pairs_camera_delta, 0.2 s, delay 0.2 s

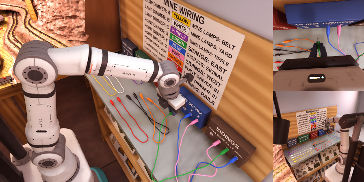R 147 81 811, 23 60 77, 55 57 -61, 11. Camera 727, -2 -72 -69

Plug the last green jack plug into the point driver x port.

position x=+21 y=+0 z=+21 rotation rx=+0.4 ry=+1.5 rz=+1.6 grip=-11
